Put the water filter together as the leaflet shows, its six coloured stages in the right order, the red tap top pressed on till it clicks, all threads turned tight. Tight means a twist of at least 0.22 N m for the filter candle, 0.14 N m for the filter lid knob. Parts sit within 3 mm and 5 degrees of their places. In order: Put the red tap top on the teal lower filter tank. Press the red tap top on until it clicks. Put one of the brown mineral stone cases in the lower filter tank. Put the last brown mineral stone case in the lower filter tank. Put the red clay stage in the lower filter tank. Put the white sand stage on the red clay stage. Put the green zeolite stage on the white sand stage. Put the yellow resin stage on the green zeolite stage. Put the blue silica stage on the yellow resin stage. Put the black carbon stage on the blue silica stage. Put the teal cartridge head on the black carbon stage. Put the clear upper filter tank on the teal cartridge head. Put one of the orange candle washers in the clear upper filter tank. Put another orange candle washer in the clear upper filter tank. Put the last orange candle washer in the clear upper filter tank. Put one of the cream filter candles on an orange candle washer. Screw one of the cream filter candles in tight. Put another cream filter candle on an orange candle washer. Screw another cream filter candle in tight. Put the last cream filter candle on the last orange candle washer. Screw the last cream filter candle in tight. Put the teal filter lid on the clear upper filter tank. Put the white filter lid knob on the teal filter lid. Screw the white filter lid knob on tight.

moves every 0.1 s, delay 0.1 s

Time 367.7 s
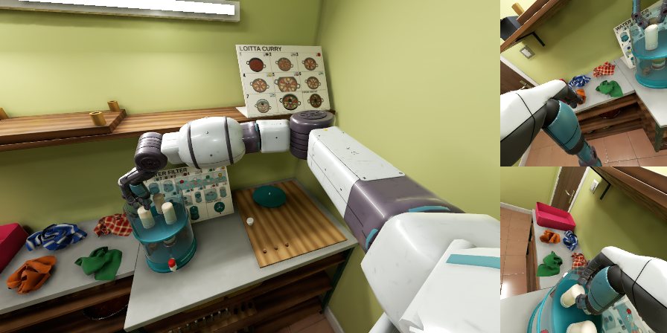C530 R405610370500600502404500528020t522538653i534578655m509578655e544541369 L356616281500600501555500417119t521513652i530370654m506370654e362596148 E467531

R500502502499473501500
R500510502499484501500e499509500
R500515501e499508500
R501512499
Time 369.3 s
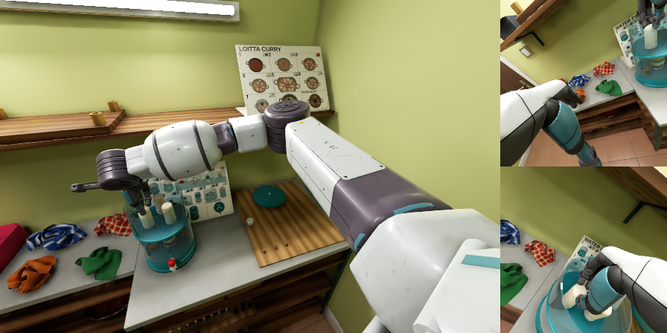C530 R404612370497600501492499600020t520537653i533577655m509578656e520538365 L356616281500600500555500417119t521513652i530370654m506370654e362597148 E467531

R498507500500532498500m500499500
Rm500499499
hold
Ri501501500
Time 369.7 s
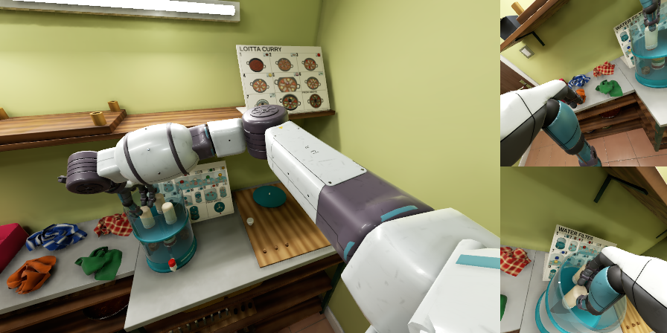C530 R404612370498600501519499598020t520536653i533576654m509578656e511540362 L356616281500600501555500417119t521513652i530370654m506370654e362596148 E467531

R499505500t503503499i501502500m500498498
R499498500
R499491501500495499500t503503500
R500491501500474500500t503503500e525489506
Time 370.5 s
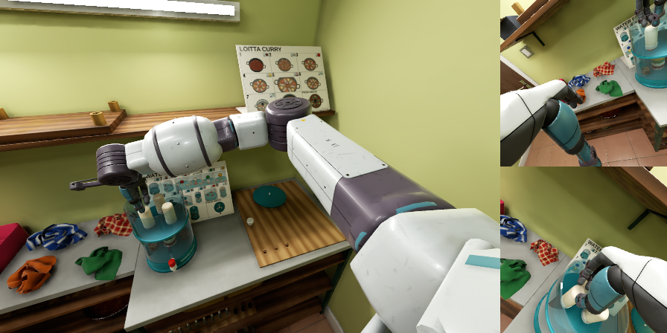C530 R404609370501600501445499583019t522539653i534578654m509577654e531536367 L355616281500600501555500417119t521513652i530370654m506370654e362596148 E467531

R500501501499458501500t499499500e534499504
R500502500499461501500e524496502
R500500501499465502500
R500500501499469502500
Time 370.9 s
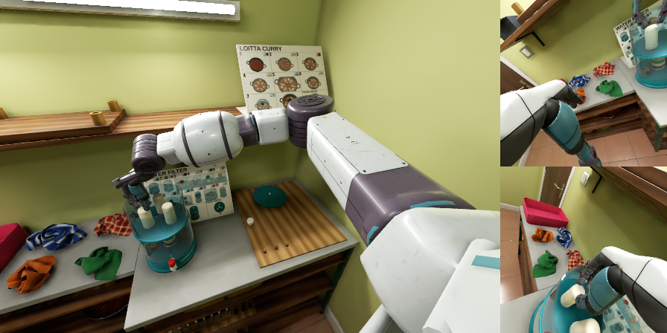C531 R405609370500600502408499538020t522538653i534578654m509578655e543535368 L356616281500600501555500417119t521513652i530370654m506370654e362596148 E467531

R501501501499470501500
R500503502499473500500e501511501
R499510502499484500500
R499515500
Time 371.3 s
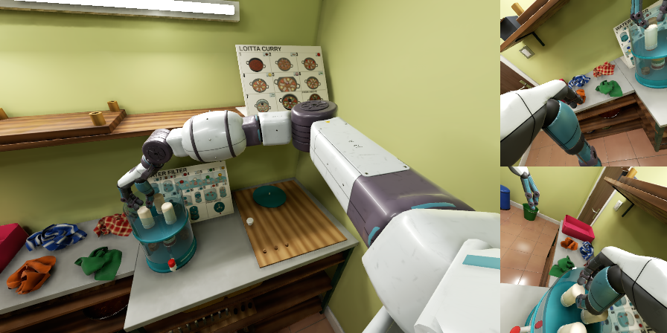C531 R405611371499600502400499503020t522538653i534578654m509578654e543539368 L356616281500600501555500417119t521513652i530370654m506370654e362596148 E467531

R500512499
R502510499499503499500m500502501
R503510498499514499500m500503502e502503500
R503510498499525499500i499500500e504513501
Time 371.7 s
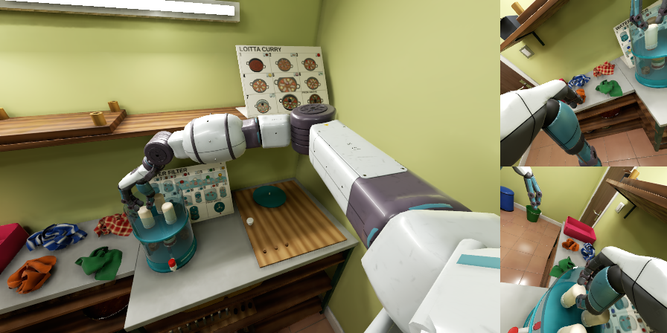C530 R404612371498600502401498511019t522538653i534578654m509577653e544540369 L355616281501600501555500417119t521513652i530370654m506370654e362597148 E467531

R503509497499529499500m501503503e502527501
R503509498499531499500i499499501e497532501
R503509498499535498500m501501503e489521499
R502510498499539498500i500499500e479510498
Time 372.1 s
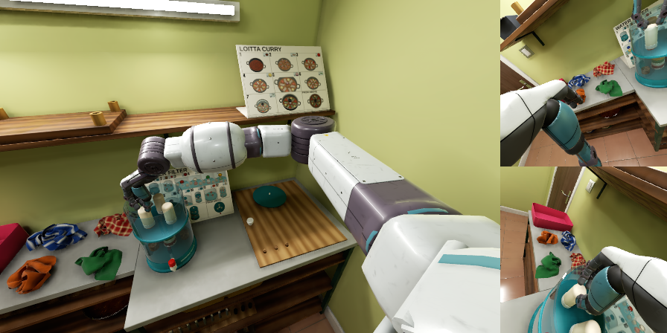C530 R405611370498600501416497554021t522538653i533579655m509580654e543549369 L356616281501600500555500417119t521513652i530370654m506370654e362597148 E467531

R500510497499543498500m500499502e468504497
R499510497499549498500i500498499m500498501e456505495
R498510498499554498500e446507492
R497508500499557499500e441509487
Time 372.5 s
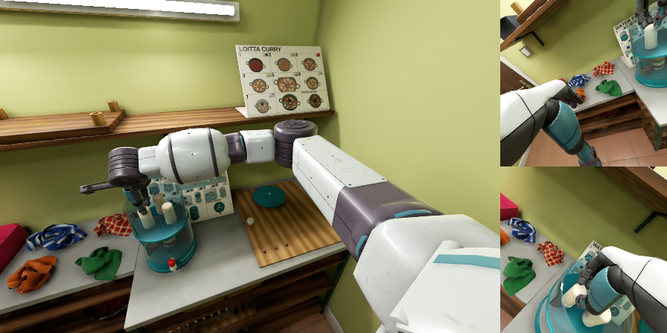C530 R404612370498600501472499596021t521537653i534577654m509580656e527551367 L356616281500600500555500417119t521513652i530370654m506370654e362596148 E467531

R498504501499551498500m500497499e446509485
R499497500500530498500e466502490
R499492500501503498500t501502500i500501501
R501492501501474499500t501502500i500501501e523498506
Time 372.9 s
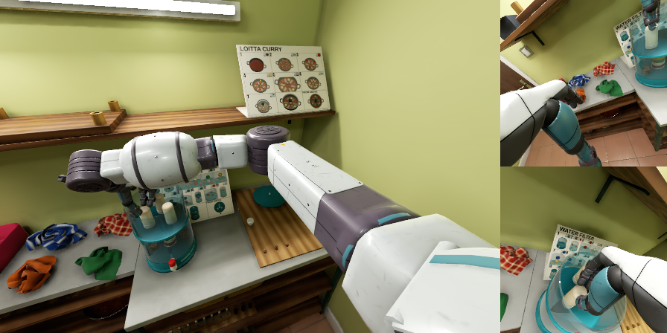C531 R404611370499600501515500599020t521537653i533577654m509579656e515552363 L356616280501600500555500417119t521513652i530370654m506370654e363596148 E467531

R502494500500454500500i500501500m500497498e545498511
R504500500500447500500m500500499e554498512
R503501501500446501500e553499509
R501501501499449501500
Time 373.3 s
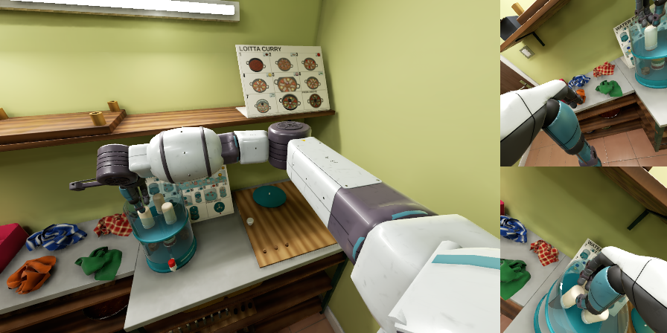C530 R404610370501600502444499583019t521538653i534578655m509577654e533551368 L356616281500600501555500417119t521513652i530370654m506370654e362596148 E467531

R500500501499453501500m500501500e536495503
R500502501499458501500e525477503
R500499502499464502500e515471501
R501500502498469501500e508483500
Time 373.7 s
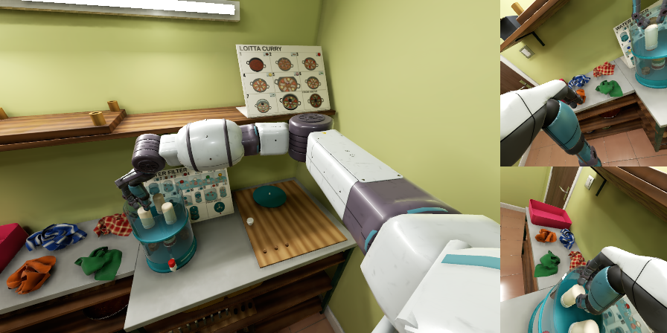C531 R405610370500600502406499533019t521538653i534578655m509578654e544543369 L356616281501600501555500417119t521513652i530370654m506370654e362596148 E467531

R501500502498470501500e503496500
R500507502499478501500
R500514502499490501500
R500514500
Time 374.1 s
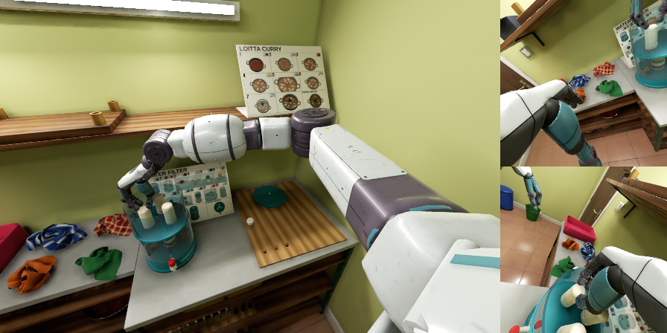C531 R404611371499600502400499502019t521538653i533578654m509577654e544544369 L356616281500600501555500417119t521513652i530370654m506370654e362596148 E467531

hold
R502510499499508499500
R503510499499520499500m500502502
R504509498499528498500m500502503e499489500
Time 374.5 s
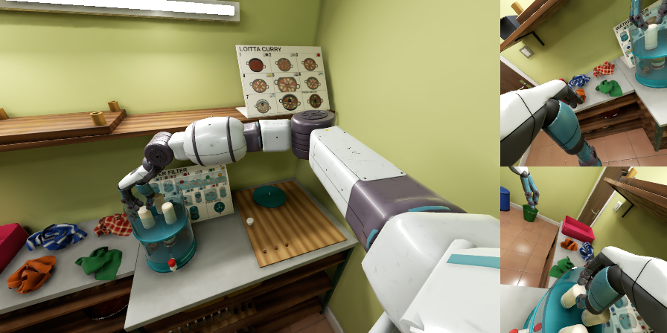C530 R404612371498600502401497515019t521538653i534578654m509578653e545543369 L356616281501600501555500417119t521513652i530370654m506370654e362597148 E467531

R504509498499530498500e495491500
R503510498499533498500e489497499
R502510498499537498500e482501499
R501510497499539499500e475502498
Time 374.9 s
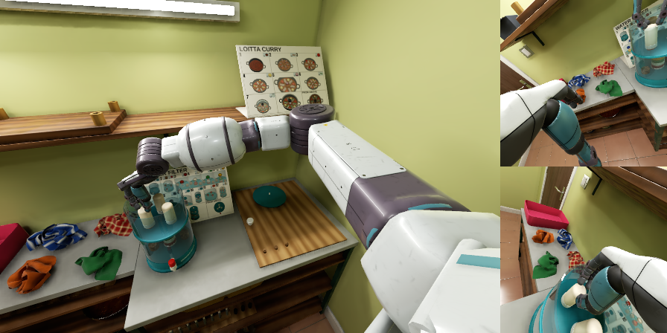C530 R405612371498600502420498560020t521538653i534579655m509579654e540540369 L355616281500600501555500417119t521513652i530370654m506370654e362597148 E467531

R500510497499544499500m500499502e464502497
R499509497498551498500e452503493
R498510499498556498500e443506489
R496507500499557498500e439508486
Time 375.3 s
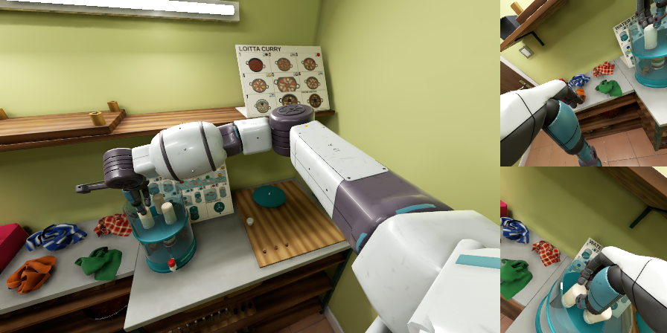C530 R404612370497600500481499598020t521538653i534578654m509579656e523541366 L355616281500600500555500417119t521513652i530370654m506370654e362597148 E467531

R498507500500543498500t501500500i500500501m500499500e453509488
R499506500501520498500t502501500m501499499
R500506501t503501500
Rt503502500
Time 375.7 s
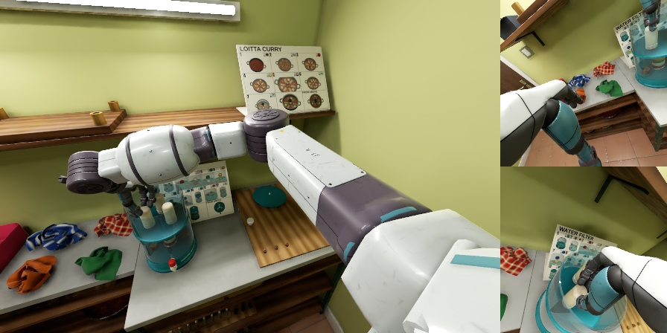C530 R404612370499600501519499598021t519536653i534577654m509579656e512542363 L356616281500600501555500417119t521513652i530370654m506370654e362596148 E467531

Rt504502500m500498499
R499501501t503503500i500502501m500498499
R499494501m499498498
R500492501500486500500t503504499
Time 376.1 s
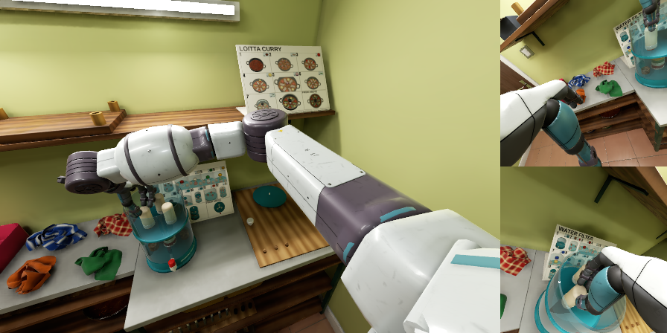C530 R404611370499600501519499598021t522537654i534578655m509579655e512542362 L356616280501600501555500417119t521513652i530370654m506370654e362596148 E467531

R500494501500462500500e537489510
R503498500500448500500t499500500i500499499m500501500e552492512
R505500500499445500500
R503500501499448501500t498498500e550501508
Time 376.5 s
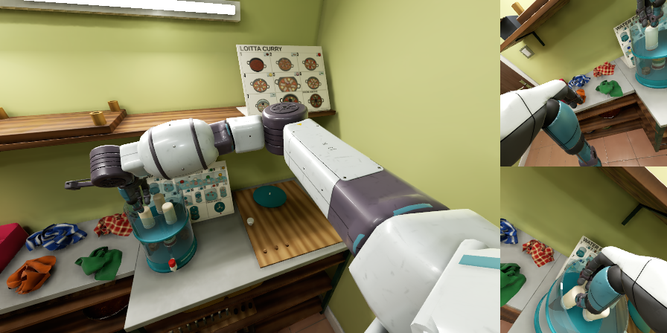C530 R404609370501600501453499588018t522539653i534578655m509578654e529539367 L356615281500600501555501417119t521513652i530370654m506370654e362596148 E467531

R500502502499455502500t499499500
R499501501499460502500e529495502
R500501501499463501500
R500499501499467501500
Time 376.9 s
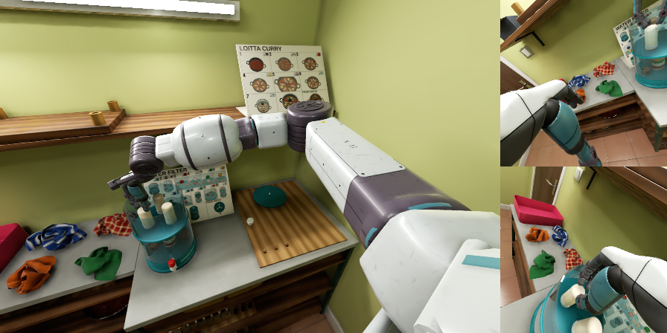C531 R405609370500600502410499544019t522538653i534578654m509578654e542537368 L356616281500600501555500417119t521513652i530370654m506370654e362596148 E467531

R501502501499469501500e508507501
R501502502499470501500
R500506502499479501500
R500515501499491500500
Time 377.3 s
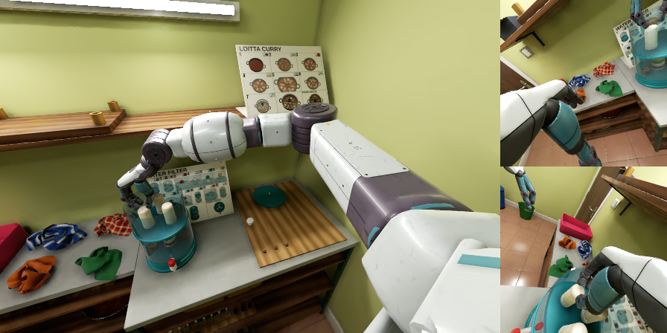C531 R405611371499600502400499504019t522538653i534578654m509578654e544541369 L355616281500600501555500417119t521513652i530370654m506370654e362596148 E467531

R499514500
Rm500501501
R502510499499509499500
R503510499499521499500m501502503e503507501
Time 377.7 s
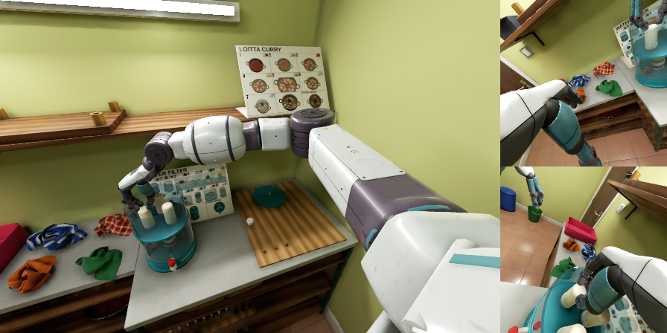C530 R404612371498600502400498507019t522538653i534577654m509577653e544542369 L355616281501600501555500417119t521513652i530370654m506370654e362597148 E467531

R504509498499528499500i500501501m501502503e503521501
R504510499499531499500m501502503e499520501
R503510498499534498500
R502510498499538498500
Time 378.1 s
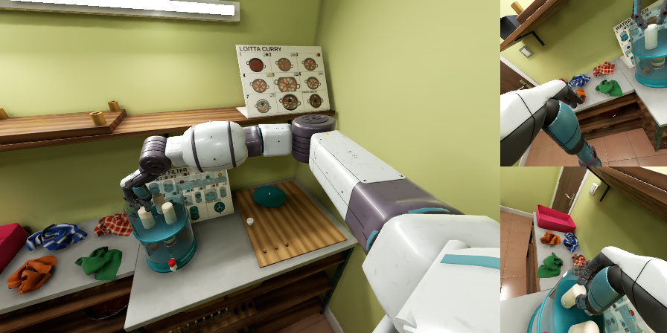C530 R405611370498600502413497550021t522538653i534579655m509580654e543547369 L356616281501600500555500417119t521513652i530370654m506370654e362596148 E467531

R501510497499541498500
R499510497499546498500i499499499m500499502e461503495
R498510498498552498500e449502492
R498510499498556498500e442506489
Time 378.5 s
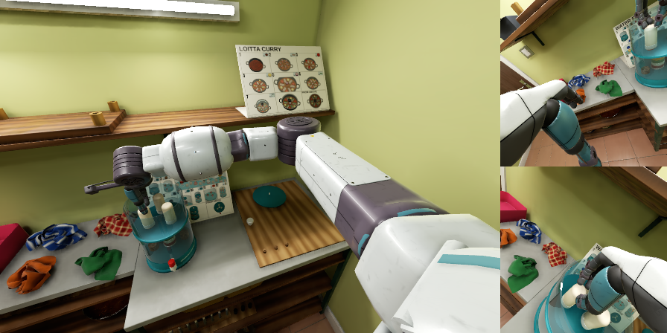C530 R404612370498600501464499593021t521538653i533578654m510580656e528548367 L355616281500600500555500417119t521513652i530370654m506370654e362597148 E467531

R497506501499556498500m500498500e440510486
R498500501500539498500e457506488
R499492500501515498500m499499499
R500491501501485499500t502502500
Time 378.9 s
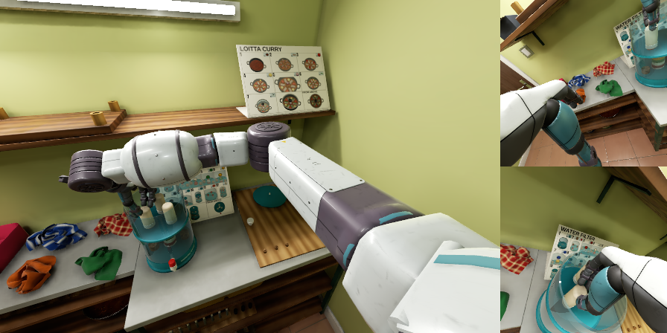C530 R405611370499600500518500598021t521537653i533578654m509579656e514550363 L356616281501600500555500417119t521513652i530370654m506370654e363596148 E467531

R501495500501460500500
R504499500500448500500i501500500m500500499
R504500500500445500500
R502500502500447501500e550502507
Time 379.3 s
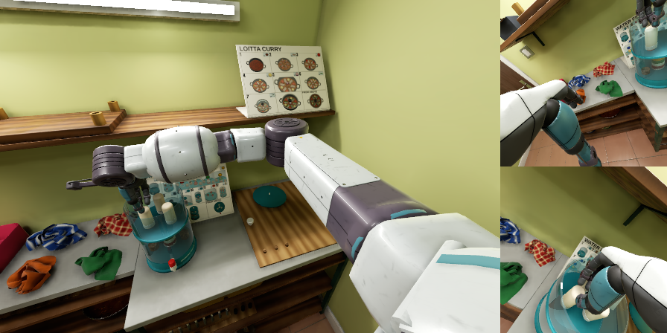C530 R404610370501600501451499587019t522538653i534578654m509578655e531549367 L355616281500600501555501417119t521513652i530370654m506370654e362596148 E467531

R500501502499451501500e540494505
R500501501499455501500e528474502
R500500501499462502500e516463500
R501498502499468502500e508465498
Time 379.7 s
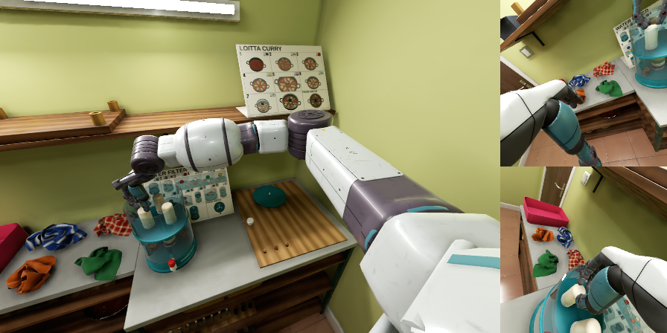C531 R405610370500600502407499537019t522538653i534578654m509578654e543539368 L356616281500600501555500417119t521513652i530370654m506370654e362596148 E467531

R501501501498471501500e503486499
R500502502499475501500
R500511502499485500500
R500516501
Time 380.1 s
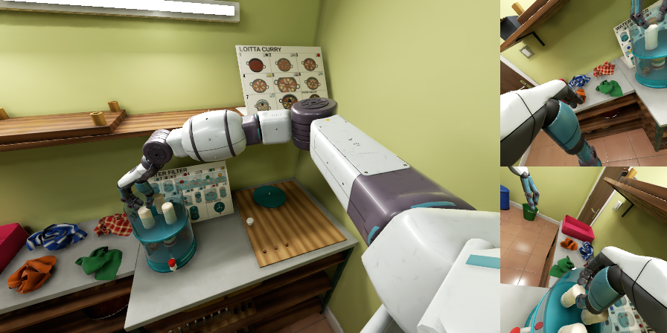C531 R405611371499600502400499503019t522538653i534578654m509578654e543538368 L356616281500600501555500417119t521513652i530370654m506370654e362597148 E467531

R500511500
R502510499499503499500m501501501e499500501
R503510499499513499500m501502502e501498501
R503510498499524499500i499501501e501497500
